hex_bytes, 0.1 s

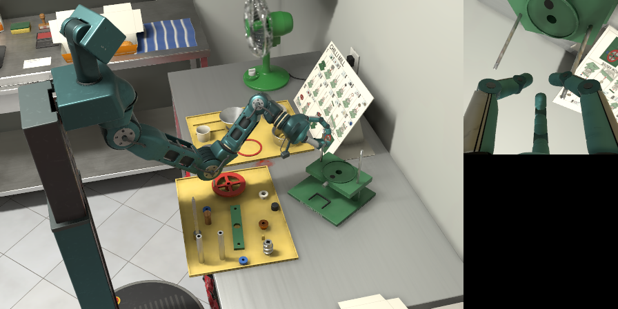R 255 1127 1407, 83 53 17, -18 -4 98, 28, tips 0 -22 153, 19 11 153, -20 11 153. Base. Camera 1356, -3 64 77, 100 4 0

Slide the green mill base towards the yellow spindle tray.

83274B8A883C7E1838CF3800800800800800800800800800800800800
